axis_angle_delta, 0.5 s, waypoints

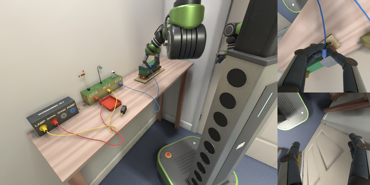R 177 -243 84, 28 -17 -94, 89 -32 32, 126, tips 0 -75 146, 12 74 147, -12 74 147. L 358 186 124, 21 0 -98, 29 95 6, 6, tips 0 15 144, 12 -7 146, -12 -10 146. Base. Camera -360 559 464, 78 -30 -55, -39 -92 -5

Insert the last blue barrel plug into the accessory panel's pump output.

right position: 0.0 0.0 0.0; rotation: 0.72 0.69 0.00 0.1; index: 0.0 0.0 0.0; middle: 0.0 0.0 0.0
left position: -5.9 20.5 1.1; rotation: 0.21 0.15 0.97 34.2; gripper: 0.0; thumb: 0.0 -1.0 -0.4; index: 0.0 0.8 -0.4; middle: 0.0 0.8 -0.4
base: 0.0 0.0 0.0
